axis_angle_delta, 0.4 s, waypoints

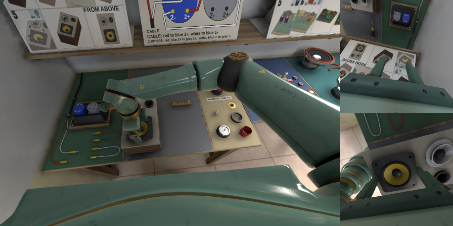R 345 101 130, 0 -1 -100, 100 3 0, 104. L 578 422 473, 23 -11 -97, 3 99 -11, 53. Base. Head -5 59. Camera 126 -5 596, 51 -4 -86, -9 -100 0

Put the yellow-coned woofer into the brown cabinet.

right position: 0.0 0.0 -1.0; rotation: 0.26 -0.96 0.11 0.1; gripper: 9.4
left position: 0.0 0.0 0.0
base: 0.0 0.0 0.0
